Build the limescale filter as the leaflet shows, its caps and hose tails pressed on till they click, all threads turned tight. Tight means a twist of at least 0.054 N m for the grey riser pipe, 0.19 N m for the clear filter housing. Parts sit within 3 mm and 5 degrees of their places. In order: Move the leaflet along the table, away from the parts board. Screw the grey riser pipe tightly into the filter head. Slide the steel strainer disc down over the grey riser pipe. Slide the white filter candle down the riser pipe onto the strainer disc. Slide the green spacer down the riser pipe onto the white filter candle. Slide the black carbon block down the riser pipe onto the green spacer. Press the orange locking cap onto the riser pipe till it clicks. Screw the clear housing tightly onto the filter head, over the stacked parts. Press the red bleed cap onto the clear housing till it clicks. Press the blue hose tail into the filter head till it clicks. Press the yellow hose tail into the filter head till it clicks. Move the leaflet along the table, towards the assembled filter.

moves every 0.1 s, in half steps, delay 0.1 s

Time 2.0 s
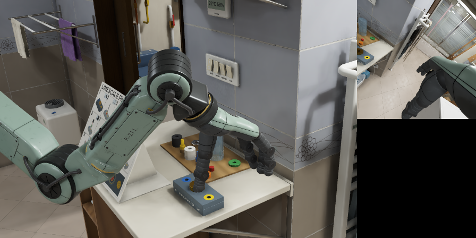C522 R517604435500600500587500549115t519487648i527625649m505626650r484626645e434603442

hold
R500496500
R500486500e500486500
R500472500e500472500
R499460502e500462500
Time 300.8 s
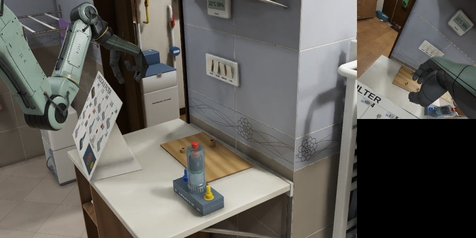C522 R448604609501600500594499535036t520529648i531583650m508584650r487549580e399602531

R443510572
R446514567
R452516555
R464514541
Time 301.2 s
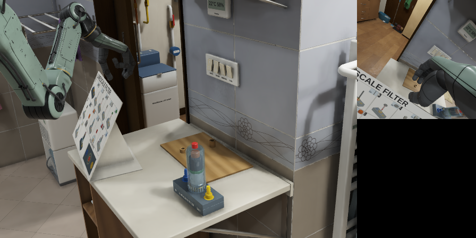C522 R436607625500600500594500535036t520528648i531583650m508584650r487549580e395598540

R481508521
R496502507
hold
hold
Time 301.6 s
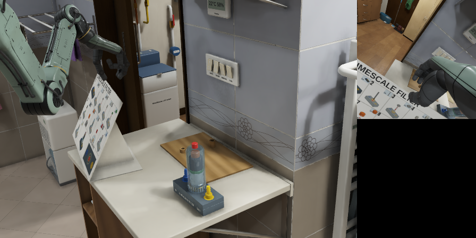C522 R430609631500600500594500535036t520528648i531583650m508584650r487549580e393596543

R501500498500502500500
hold
hold
hold
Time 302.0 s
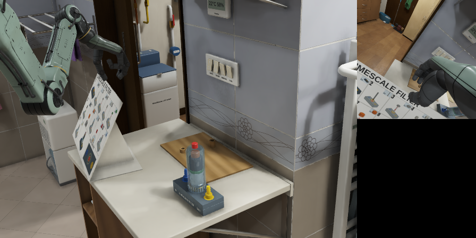C522 R431609631500600500594500534036t520528648i531583650m508584650r487549580e393596543

hold
R491518496t500503500i500498500m500497500
R480538494t500505500i500496500m500495500
R477544495
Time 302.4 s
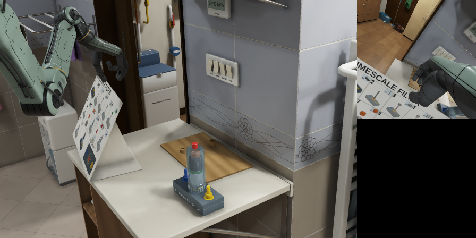C522 R429612630500600500594500534034t520530648i531582650m508583650r487549580e393597542

R478540493t500504500i500496500m500495500
R481536492t499500500i500501500m500499500
R483532493t500505499i500498500m500498499r500500498
R491518496t500501500m500499500r500499500
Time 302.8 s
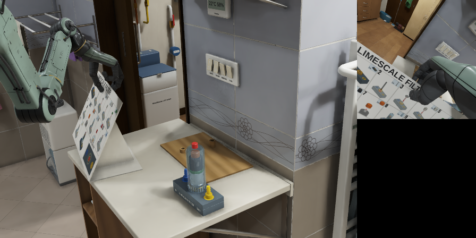C522 R425620629500600500594500534026t519534648i531580650m508578650r487549580e390600537

R496506499t500502500i500499500r500499500
Rt501507498i499497499m500496499r500500498
R500500500t500499500i500501500m500501500r500501500
Rt500502500i500499500m500499500r500501500
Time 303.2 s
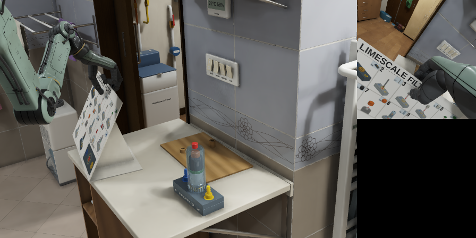C522 R424622629500600500594500534018t520539647i530577649m508575649r486548578e390600536

Rt499498502m500499501r500500502
Rt500502501i500497501m500496501
Rt500503500i500497500m500496500
Rt500505500i500496500m500495500
Rt500505500i500495500m500495500
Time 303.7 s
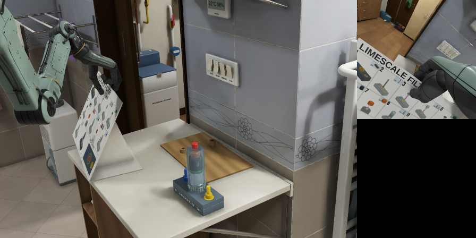C522 R424622628500600500594500534016t520539649i531575650m508573650r487548580e390600536

Rm500495500
Rt500504500i500495500m500495500
Rt500504500i500495500m500497500
Rt499504500i500495500m500500499
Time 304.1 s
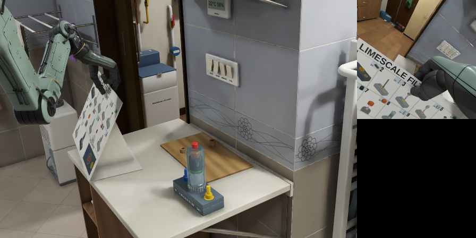C522 R424622628500600500594500534007t520544649i531571650m508568650r487548580e390600536

Rt500501500i500499500m500498499
Rt500507497i499497498m499495498r500500498
Rt501513495i499494497m499492497r500500496
Rt501515494i499493497m499491496
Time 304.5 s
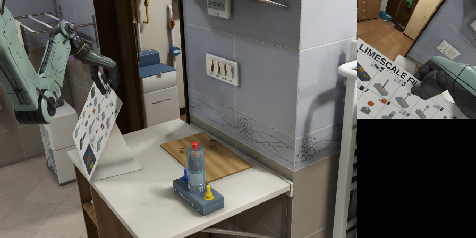C522 R424622629500600500594500534002t520546649i531567650m508566650r487548579e390600536

Rr500500496
Rr500500497
Rr500500497
Rr500501497
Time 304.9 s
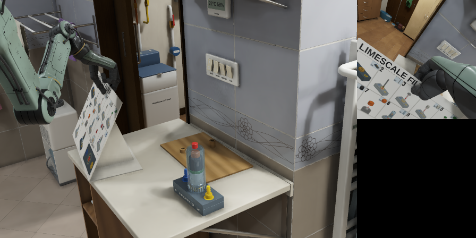C522 R424622628500600500594500534000t520547648i531566649m508566650r487548574e390600536

hold
R497498498r500501497
R478488490503500492500
R456478483505500484500r500501497
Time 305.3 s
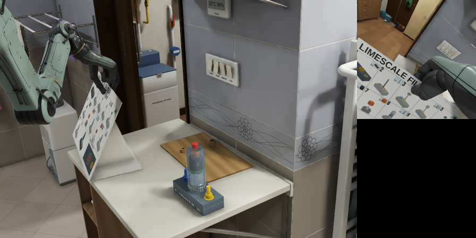C522 R423621628501600500594499534000t520547648i531566649m508566650r487550570e390600536

R445474478508500481500
R441474478509500479500
R441478478507500478500r500501499
R439478479506500480500
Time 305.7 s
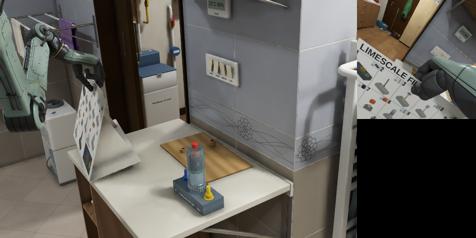C522 R412616624515599506593484534000t520547648i531566649m508565650r486550568e384603530

R439478479506500480500
R443478474508500481500
R461478457505496484500
R485478440503494488500
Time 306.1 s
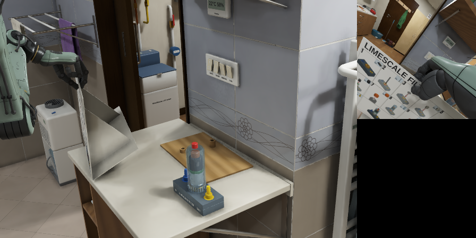C522 R401612620528595511589470533000t520547648i531566649m508564649r486551568e378605524

R514484428502492494500
R535494425501490498500
R542498425500490500500
R542500425498492499500
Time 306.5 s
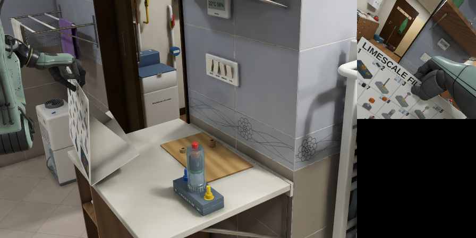C522 R404609603532593516585464539000t520547648i531566649m508565650r486551568e381609509

R541500427498492499500
R540500425500490500500
R539500427500490500500
R537502436498492499500
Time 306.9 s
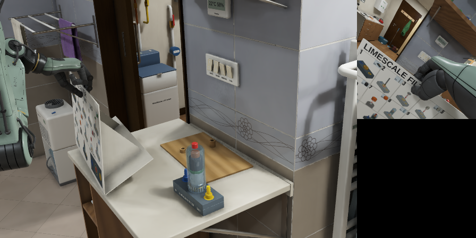C522 R412609587531594518582465545000t520547648i531566649m508565650r486551568e387610490

R530514465499496502500
R525524495498500503500
R534524518494500508500
R545516530491500513500
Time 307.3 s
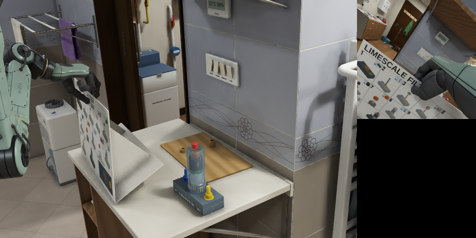C522 R419613581528595517582468548000t520547648i531567649m508564649r486551568e388609477

R553510533490500515500
R554512531489500517500
R549516530489500517500
R546518528490500515500
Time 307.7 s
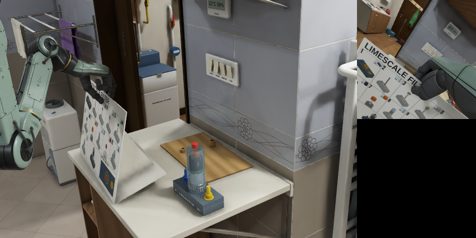C522 R430615587515598509585482550000t520548648i531567649m508565650r486551568e386610489

R542520528491500513500
R538520525492500512500t501512496i498493498
R538520523492500512500
R534520520492500512500
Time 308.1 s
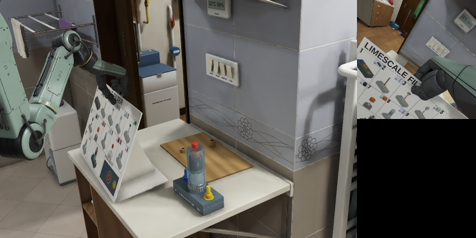C522 R439619593504600503586495551000t520548648i531567650m508565650r486551568e389610502

R520512513
hold
R497500501501500498500
hold
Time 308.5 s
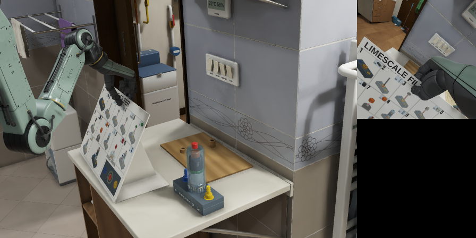C522 R443621595500600500586500551000t520547648i530567650m508565650r486551568e392609508

R500502500t501509497i499494498m500495498
Rt500503499i500498499m500498499
Rt500499500i500501500m500501500
hold
